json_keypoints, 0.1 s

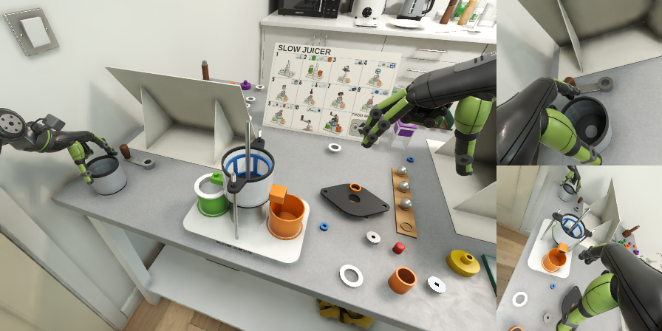R 374 -228 1127, 0 0 -100, 57 82 0, 96, tips 15 -12 123, 24 105 124, 6 106 126, -10 40 66, -22 39 60. L 609 402 896, -3 -31 -95, -100 9 0, 96, tips 15 10 124, 23 -103 125, 7 -104 126, -10 -40 66, -21 -39 60. Base. Head 0 41. Camera 106 0 1337, 75 0 -66, 0 -100 0
{"right": {"points": [373.8, -227.9, 1247.4, 340.7, -276.0, 1127.6, 406.6, -180.6, 1127.2], "thumb": [15.0, -12.5, 122.5], "index": [23.6, 105.4, 124.1], "middle": [6.3, 106.3, 125.7], "ring": [-10.1, 40.2, 65.8], "little": [-21.6, 38.7, 59.5]}, "left": {"points": [612.5, 439.1, 1010.6, 551.4, 407.2, 896.5, 667.0, 397.3, 896.4], "thumb": [15.1, 10.3, 123.6], "index": [23.5, -103.3, 125.1], "middle": [6.5, -103.5, 125.5], "ring": [-9.6, -40.1, 66.2], "little": [-21.5, -39.2, 59.6]}, "base": [0.0, 0.0, 0.000], "head": [0.000, 0.719]}

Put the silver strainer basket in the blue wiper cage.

{"right": {"points": [373.6, -227.7, 1247.4, 340.5, -275.8, 1127.6, 406.4, -180.4, 1127.2], "thumb": [14.9, -13.3, 123.0], "middle": [6.3, 106.5, 125.7], "ring": [-10.2, 40.2, 65.7], "little": [-21.4, 38.6, 59.6]}, "left": {"points": [612.6, 439.1, 1010.6, 556.4, 406.9, 896.5, 662.1, 397.8, 896.4], "thumb": [15.1, 3.3, 124.6], "index": [23.5, -99.3, 125.1], "middle": [6.6, -99.5, 125.5], "ring": [-9.6, -40.2, 65.7], "little": [-21.3, -39.2, 59.7]}, "base": [-0.1, 0.2, 0.000]}
